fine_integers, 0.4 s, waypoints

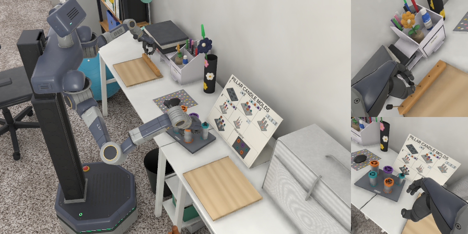R 553 -266 202, -13 22 -97, 87 50 0, 48, tips 15 15 124, 24 78 125, 7 79 126, -10 40 66, -22 40 59. L 416 626 121, 0 0 -100, -100 -5 0, 12, tips 15 -34 124, 24 -61 125, 6 -60 125, -10 -40 66, -21 -39 60. Base. Camera 376 -1467 1323, 8 76 -65, 99 -11 -1
55348,-26642,20244,-14530,-25216,-1867,4779,1496,1542,12425,2376,7765,12504,684,7876,12550,-972,4037,6564,-2156,3956,5901,41582,62593,12106,22719,-21690,-39,1202,1469,-3370,12427,2368,-6131,12519,618,-6013,12531,-997,-4010,6577,-2108,-3859,5986,0,0,0

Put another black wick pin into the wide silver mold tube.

55334,-26633,20258,-14529,-25217,-1874,4762,1488,1573,12423,2373,7744,12501,680,7882,12546,-978,4046,6521,-2140,3957,5905,41566,62627,12118,22617,-21781,-43,678,1479,-3391,12451,2362,-5365,12526,622,-5822,12469,-1003,-4001,6579,-2140,-3868,5904,0,-20,2
